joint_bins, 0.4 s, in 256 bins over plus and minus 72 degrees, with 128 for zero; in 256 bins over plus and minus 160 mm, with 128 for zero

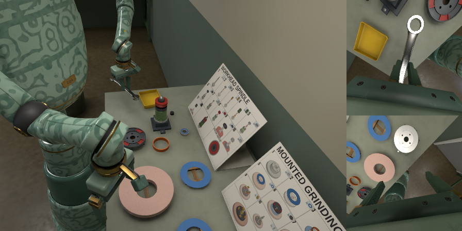R joints 30 -10 10 89 96 158 100, 468 -238 278, 0 0 -100, 0 -100 0, 110. L joints -2 71 -61 129 51 -75 -121, 145 312 152, -1 1 -100, -46 -89 0, 19. Torso joints 605. Base. Camera 684 -469 811, -25 70 -67, 92 39 6

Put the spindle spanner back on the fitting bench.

128 128 128 128 128 128 128 255 129 106 115 97 109 143 88 0 128 128 128 128
